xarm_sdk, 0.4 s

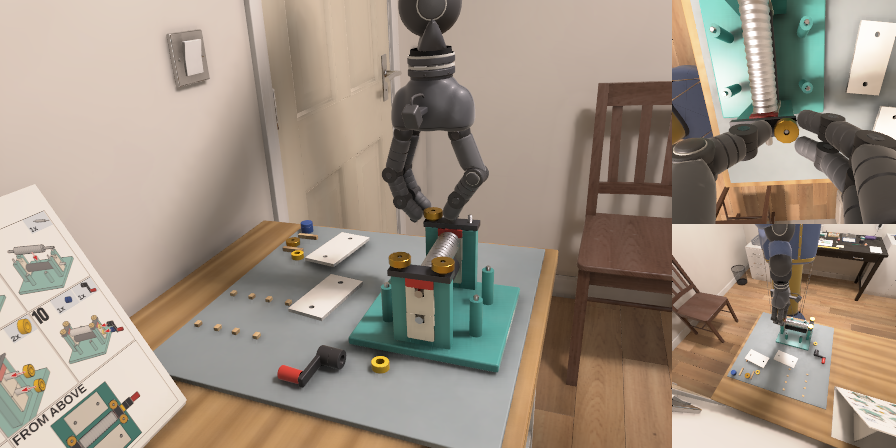R 688 -112 147, -1 0 -100, 87 -50 -1, 25, tips 0 -24 176, 15 23 179, -15 23 178. Camera 778 612 429, 7 -92 -38, -100 -4 -8
arm.set_servo_cartesian([687.6, -112.1, 146.9, -179.5, 0.0, 60.2])
arm.set_gripper_position(138)
arm.move_thumb(0.0, -24.4, 176.0)
arm.move_index(15.2, 23.0, 178.6)
arm.move_middle(-15.2, 22.6, 178.0)

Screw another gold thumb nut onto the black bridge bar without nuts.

arm.set_servo_cartesian([687.6, -112.4, 147.3, -179.5, 0.3, 60.2])
arm.set_gripper_position(93)
arm.move_thumb(0.0, -21.4, 176.0)
arm.move_index(15.2, 17.0, 177.6)
arm.move_middle(-15.2, 17.6, 178.0)
